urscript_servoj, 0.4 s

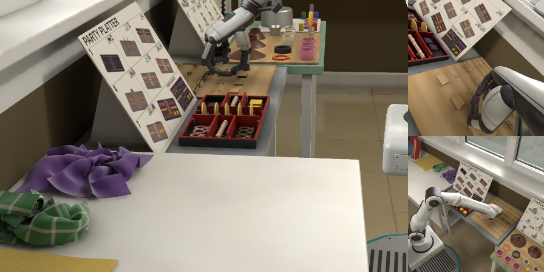R joints 31 25 100 34 53 -105, 637 -196 753, 1 0 -100, 88 48 1, 10, tips 25 44 154, 25 89 156, 9 62 99, -14 58 88, -30 57 79. Torso joints 316. Base. Camera 168 1582 1266, 27 -89 -35, -96 -28 -4
servoj([0.5400, 0.4315, 1.7370, 0.5858, 0.9271, -1.8361])
rq_move(236)
set_thumb([0.025, 0.044, 0.154])
set_index([0.025, 0.089, 0.156])
set_middle([0.009, 0.062, 0.099])
set_ring([-0.014, 0.058, 0.088])
set_little([-0.030, 0.057, 0.079])
set_torso([0.316])
set_base([0.000, 0.000, 0.0000])

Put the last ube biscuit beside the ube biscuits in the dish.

servoj([0.5321, 0.4166, 1.7554, 0.5942, 0.9014, -1.8027])
rq_move(238)
set_thumb([0.025, 0.045, 0.154])
set_index([0.025, 0.088, 0.156])
set_ring([-0.015, 0.058, 0.088])
set_little([-0.030, 0.057, 0.080])
